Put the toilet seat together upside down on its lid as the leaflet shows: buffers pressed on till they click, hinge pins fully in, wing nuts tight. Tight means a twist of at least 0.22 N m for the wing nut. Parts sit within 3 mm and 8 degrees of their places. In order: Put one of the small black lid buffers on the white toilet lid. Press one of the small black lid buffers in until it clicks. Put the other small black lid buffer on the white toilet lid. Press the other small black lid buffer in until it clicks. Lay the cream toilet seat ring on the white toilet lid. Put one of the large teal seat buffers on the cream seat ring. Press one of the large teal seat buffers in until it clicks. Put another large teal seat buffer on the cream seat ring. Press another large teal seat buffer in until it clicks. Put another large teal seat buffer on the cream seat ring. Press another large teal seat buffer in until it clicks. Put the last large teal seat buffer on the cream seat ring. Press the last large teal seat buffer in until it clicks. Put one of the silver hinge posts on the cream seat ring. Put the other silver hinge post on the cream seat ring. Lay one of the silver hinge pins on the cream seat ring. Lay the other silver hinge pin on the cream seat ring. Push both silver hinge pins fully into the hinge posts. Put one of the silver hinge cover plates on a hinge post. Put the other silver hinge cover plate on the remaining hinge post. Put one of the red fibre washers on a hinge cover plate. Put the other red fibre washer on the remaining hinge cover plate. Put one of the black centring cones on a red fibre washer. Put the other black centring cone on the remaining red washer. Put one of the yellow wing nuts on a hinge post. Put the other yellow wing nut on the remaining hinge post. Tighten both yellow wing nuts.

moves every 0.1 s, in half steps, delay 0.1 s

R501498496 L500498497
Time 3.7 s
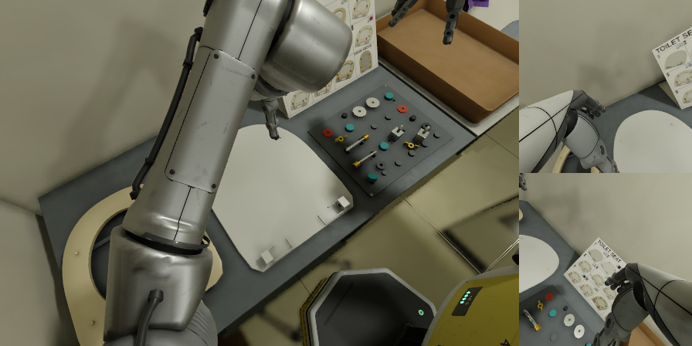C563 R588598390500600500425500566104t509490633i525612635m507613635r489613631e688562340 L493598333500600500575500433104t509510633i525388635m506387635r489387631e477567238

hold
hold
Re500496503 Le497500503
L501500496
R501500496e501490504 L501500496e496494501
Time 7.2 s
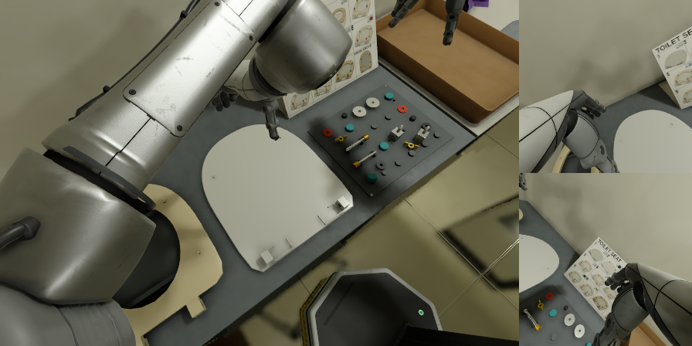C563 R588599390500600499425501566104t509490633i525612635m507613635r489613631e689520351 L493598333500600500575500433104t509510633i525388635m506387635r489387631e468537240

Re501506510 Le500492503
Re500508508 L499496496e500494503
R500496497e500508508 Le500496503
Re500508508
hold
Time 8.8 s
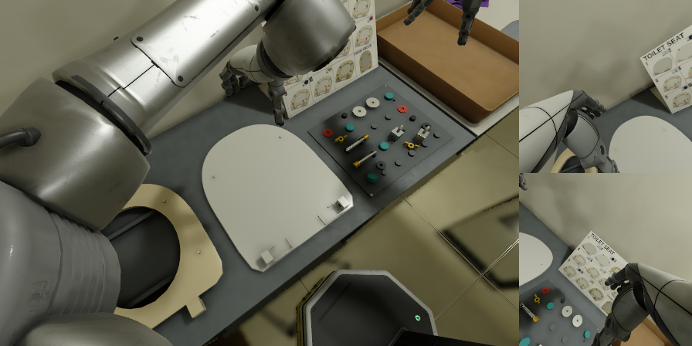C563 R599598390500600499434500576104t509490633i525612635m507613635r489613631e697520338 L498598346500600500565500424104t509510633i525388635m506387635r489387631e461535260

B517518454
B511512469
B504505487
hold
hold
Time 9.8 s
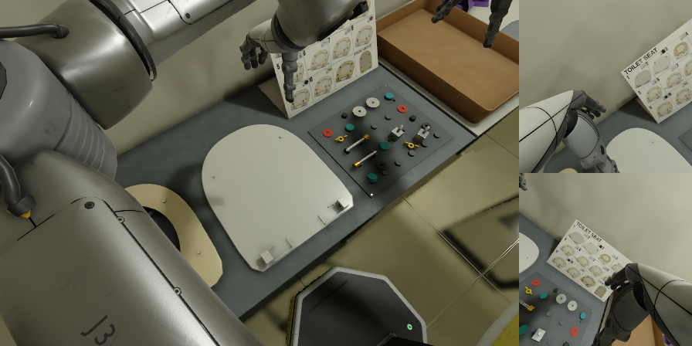C563 R610598389500600499444501583104t509490633i525612635m507613635r489613631e700519328 L505598357500600500556500417104t509510633i525388635m506387635r489387631e458535274

hold
hold
E501503
E505518
E511539
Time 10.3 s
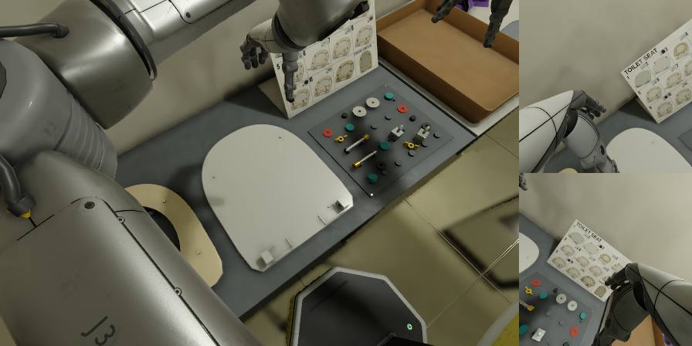C563 R610598389500600499444500583104t509490633i525612635m507613635r489613631e700519328 L505598357500600500556500417104t509510633i525388635m506387635r489387631e458535274

E514551
E512542
hold
hold
hold
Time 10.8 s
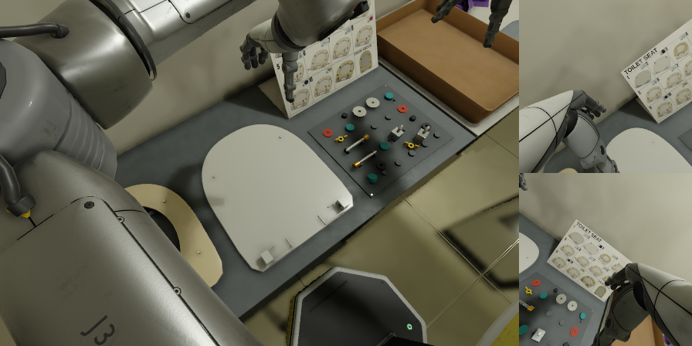C563 R610598389500600499444500583104t509490633i525612635m507613635r489613631e700519328 L505598357500600500556500417104t509510633i525388635m506387635r489387631e458535274

hold
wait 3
Ri499500500m500497500
Ri497500500m499479497r499486501
Ri494500500m499449481r499458493
Ri493500499m500442455r500436464
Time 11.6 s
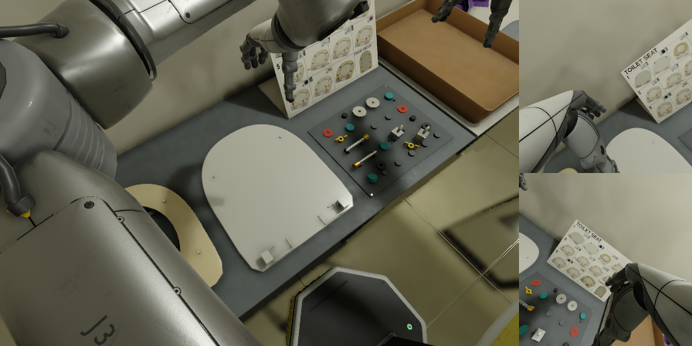C563 R610598389500600499444500583092t509490633i521612635m506585630r488593631e700519328 L505598357500600500556500417104t509510633i525388635m506387635r489387631e458535274

Rm501462452r501451446
Rm501487468r502477456
Rm501499489r501496480
Rm500500496r501499493
Rr500501495
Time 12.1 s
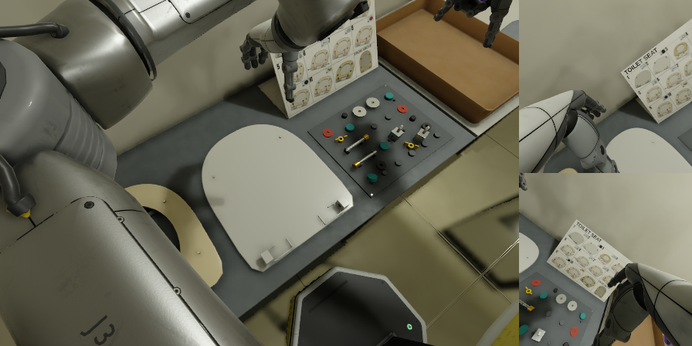C563 R610598389500600499444500583074t509490633i517612634m507547581r489543576e700519328 L505598357500600500556500417104t509510633i525388635m506387635r489387631e458535274

Rm500500499r500501496
Lr500504501
Lr499525499
Li501500500r499561478
Lr501562450
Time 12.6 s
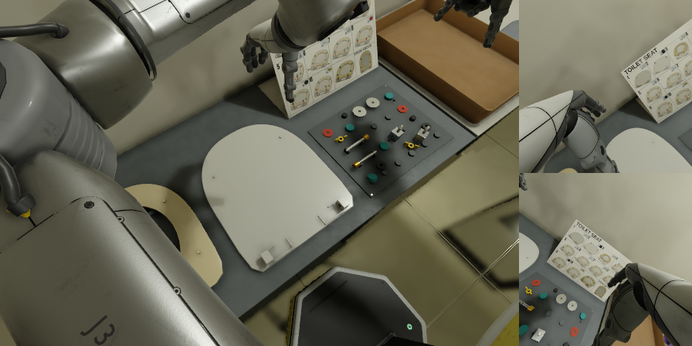C563 R610598389500600499444500583074t509490633i517612634m507547580r489544572e700519328 L505598357500600500556500417104t509510633i525388635m506387635r487421628e458535274

Lr502535445
Lr502508466
Lr500499489
Lr500500496
Lr500500498
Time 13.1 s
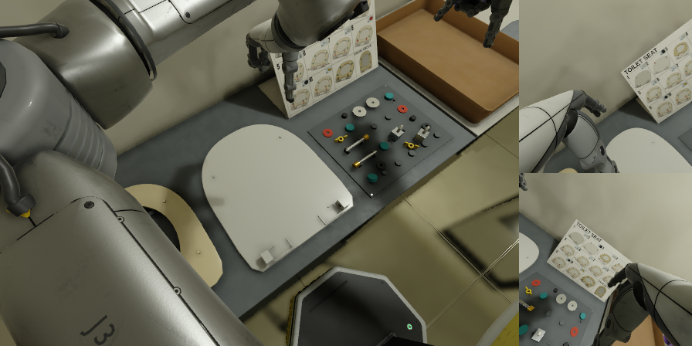C563 R610598389500600499444500583074t509490633i517612634m507547580r489544572e700519328 L505598357500600500556500417104t509510633i526388635m506387635r489456572e458535274

hold
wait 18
R485518497500498500500t500503500i499497501 L486510485501490484500t500497501i500501501m500501500
R467542499502496501500t501506501i500490502 L468522473502476465500t501494501i500505501m500504500
R447566503502496501500t501508500i500487501 L448534462501462445500i500505501m500505500
R432586504503494499500t501509500i500488500 L437538457503452432500t501496500i500502500m500505500
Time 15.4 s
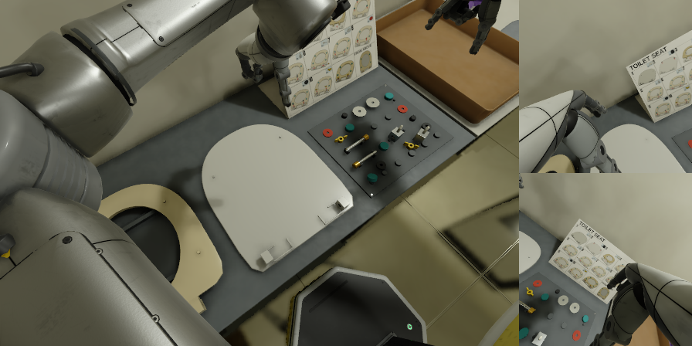C563 R606605389499600500442500582065t509495634i516605636m507547580r489544572e700529332 L502601354518598502565489425097t509505634i526393637m506390635r489456571e453539269

R425594504503492499500t502510500i500490497 L434536455505444426500t500497499i500497498m500505500
R426598502502492501500t502510498i500490494 L434532455505438426500t501497500m500505500
R428598502503492502500t502511494i500490491 L436524456505436428500i500494498
R433600503504492501500t502510491i500491491 L438518455505436428500t500491501i500496499m500504500r500500499
R432602504504492501500t502510491i500491495e433602513 L438514455505436428500t500499500i501492498m501500500r500501500
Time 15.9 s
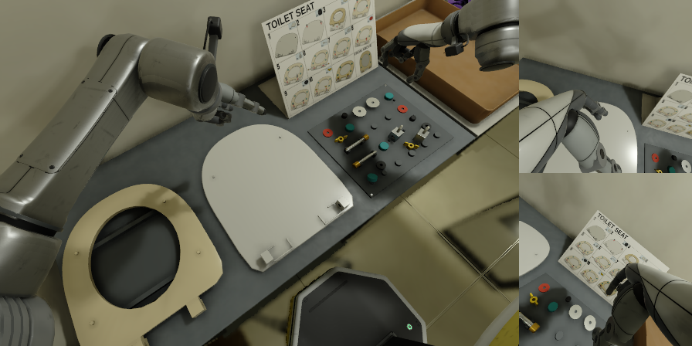C563 R586632391499600500436499577038t513512630i516585627m507547580r489544572e688569342 L486609344568566531573442465087t510501634i525396637m506397635r489456571e439558241

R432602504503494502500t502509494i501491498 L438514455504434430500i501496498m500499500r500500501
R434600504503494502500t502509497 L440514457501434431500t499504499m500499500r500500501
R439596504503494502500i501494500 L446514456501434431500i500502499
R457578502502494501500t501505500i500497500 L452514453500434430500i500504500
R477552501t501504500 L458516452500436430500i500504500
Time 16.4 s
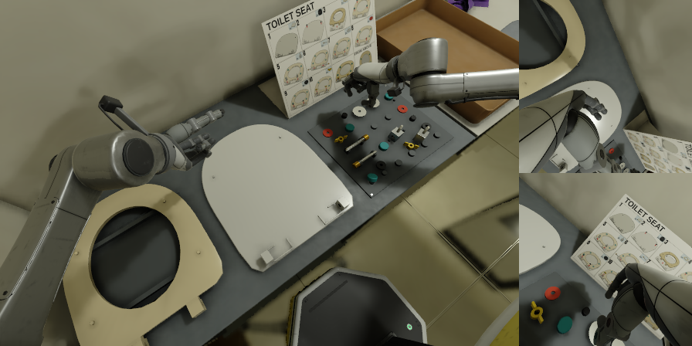C563 R568659393498600501432498573020t515525622i518574624m507547580r489544572e670593343 L469611334562520576531405499089t510500634i526394635m507397635r489457572e436573212

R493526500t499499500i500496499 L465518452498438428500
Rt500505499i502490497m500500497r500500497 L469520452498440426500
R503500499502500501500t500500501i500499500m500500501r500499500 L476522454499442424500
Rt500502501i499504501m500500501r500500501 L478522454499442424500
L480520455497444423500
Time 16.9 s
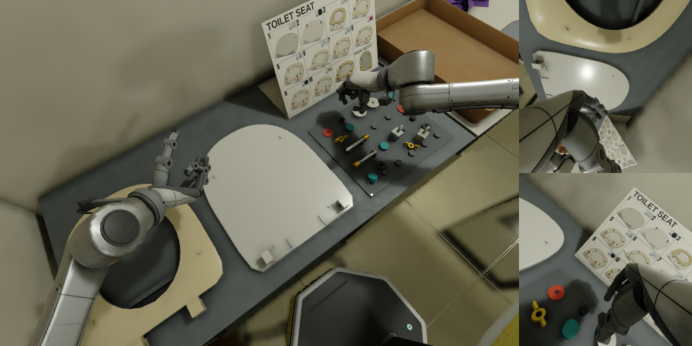C563 R566664393498600502431497572014t516528622i518569623m507547580r489543571e666599342 L458615323512496599461408501087t510501634i526397635m507397635r489457572e441583190

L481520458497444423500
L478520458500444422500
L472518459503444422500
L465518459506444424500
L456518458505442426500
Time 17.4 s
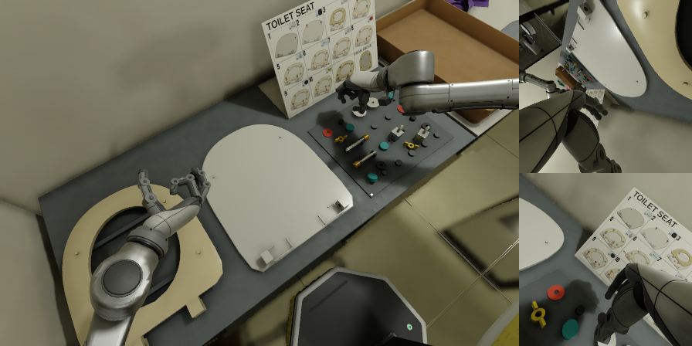C563 R566664393498600502431497572015t516529623i517573624m507547580r489544572e666599342 L446622310455512589415463462087t510501634i526397635m507397635r489457572e450592172

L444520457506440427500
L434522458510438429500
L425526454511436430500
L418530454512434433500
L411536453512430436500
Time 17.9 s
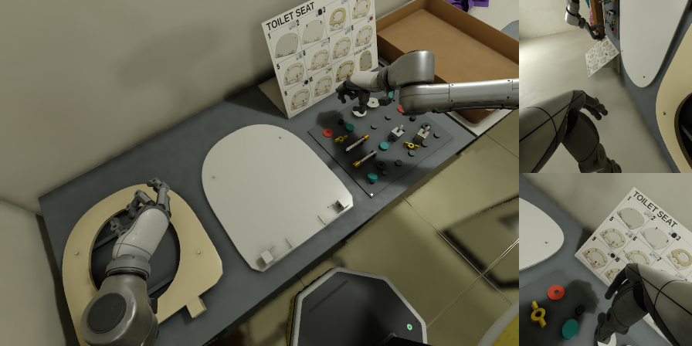C563 R566664393498600502431497572015t516529623i517573624m507547580r489544572e666599342 L425631296432547556446520418087t510501634i526397635m507397635r489457572e458598164

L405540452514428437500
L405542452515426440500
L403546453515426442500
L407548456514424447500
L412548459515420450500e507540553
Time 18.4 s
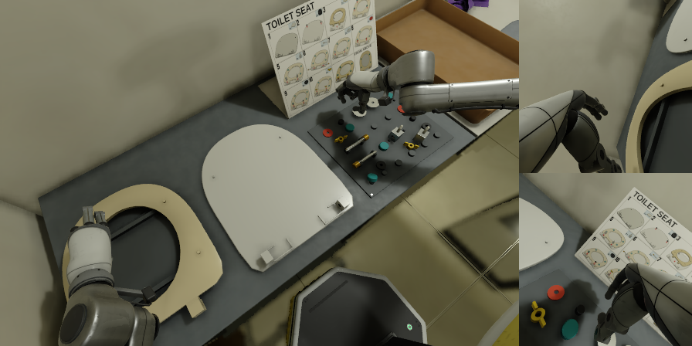C563 R566664393498600502431497572015t516529623i517573624m507547580r489544572e666599342 L398645282444581520528541413087t510501634i526397635m507397635r489457572e463606168

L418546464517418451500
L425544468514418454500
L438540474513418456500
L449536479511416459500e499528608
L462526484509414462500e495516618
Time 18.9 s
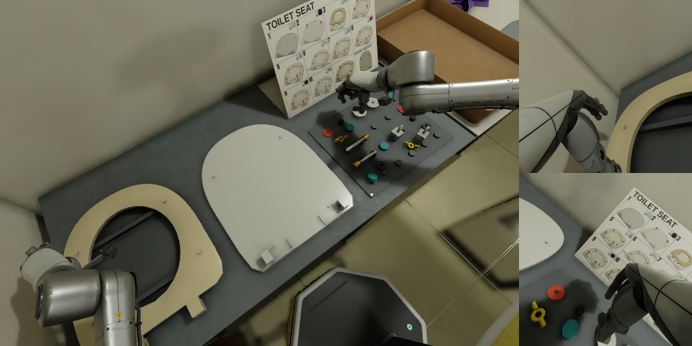C563 R566664393498600502431497572015t516529623i517573624m507547580r489544572e666599342 L380658272479598502592521468087t510501634i526397635m507397635r489457572e464616189

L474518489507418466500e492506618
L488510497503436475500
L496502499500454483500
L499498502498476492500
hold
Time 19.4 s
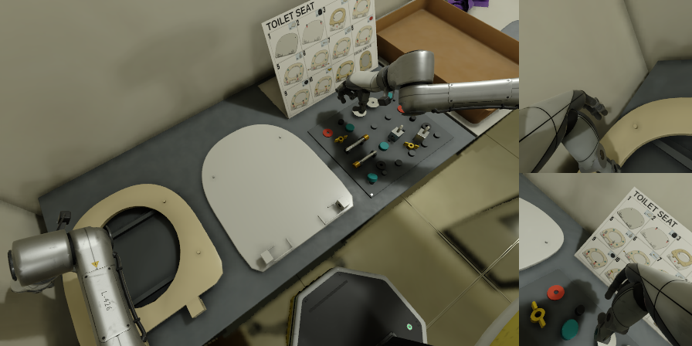C563 R566664393498600502431497572015t516529623i517573624m507547580r489544572e666599342 L376662270501600500598499520087t510501634i526397635m507397635r489457572e462616209

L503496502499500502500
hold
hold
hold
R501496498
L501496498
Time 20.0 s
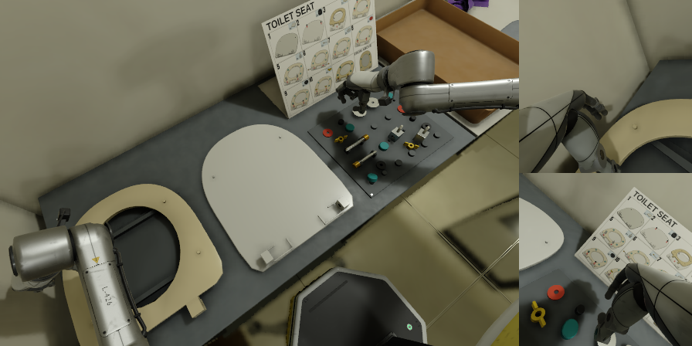C563 R566664393498600502431497572015t516529623i517573624m507547580r489544572e666599342 L377662270500600500598500520087t510501634i526397635m507397635r489457572e462616210

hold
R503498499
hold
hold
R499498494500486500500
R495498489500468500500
